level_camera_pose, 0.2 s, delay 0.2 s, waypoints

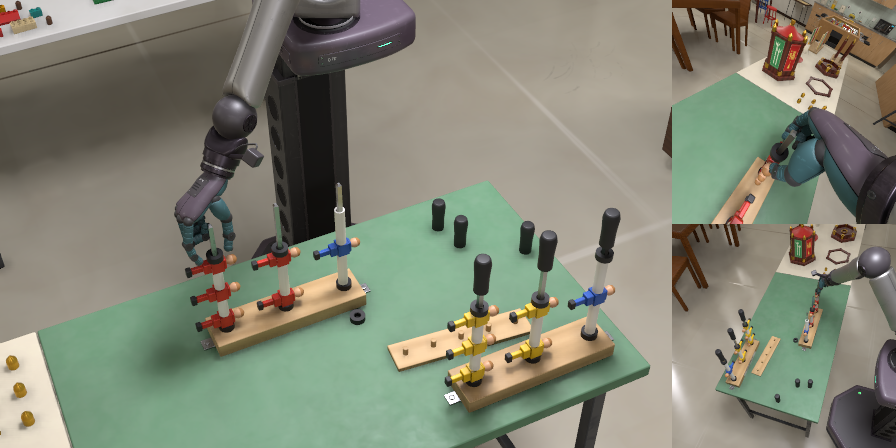R -264 1238 1277, 17 95 -26, -83 0 -56, 27, tips 15 18 124, 15 75 125, 7 43 73, -10 41 63, -22 39 58. Base. Camera 1464, -3 68 73, 100 4 0
R434809569517595474417500444027t500500500i500500500m500500500r500500500l500500500 B500500500

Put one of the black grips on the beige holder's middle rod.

R434809570518595475417500443027r500499503l500500502
